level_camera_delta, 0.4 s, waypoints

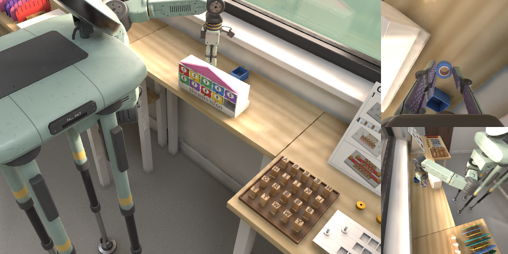R 103 891 1272, 0 100 -1, 11 1 99, 34. Base. Camera 1862, 1 71 70, 100 -2 0

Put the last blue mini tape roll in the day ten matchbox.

R587494474501424500496 B500500500
